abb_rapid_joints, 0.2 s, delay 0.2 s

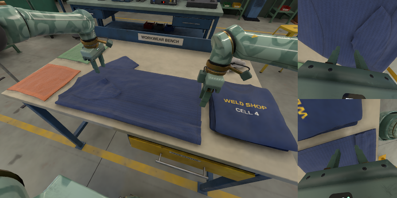R joints 113 15 -107 74 -100 104 -68, 546 -76 913, -18 0 -98, -98 -1 18, 45. L joints -58 133 52 64 137 -87 -53, 611 441 907, 4 2 -100, -100 -3 -4, 45. Torso joints 239. Base. Head 19 49. Camera 184 25 1270, 62 21 -75, 32 -95 0
T_ROB_R: MoveAbsJ [112.6,15.1,-106.7,73.9,-100.1,103.6,-68.2], vmax, fine, tool0;
T_ROB_R: g_MoveTo 44.9;
T_ROB_L: MoveAbsJ [-58.1,132.9,51.7,63.5,136.9,-87.0,-53.3], vmax, fine, tool0;
T_ROB_L: g_MoveTo 44.6;
Set_torso [238.7];
Set_base [0.0,0.0,0.0];
Set_head [18.8,48.7];

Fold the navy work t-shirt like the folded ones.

T_ROB_R: MoveAbsJ [112.7,15.1,-106.7,74.1,-100.1,103.6,-68.1], vmax, fine, tool0;
T_ROB_L: MoveAbsJ [-54.9,129.7,49.9,71.3,134.5,-85.8,-49.0], vmax, fine, tool0;
Set_base [10.0,14.2,-0.8];
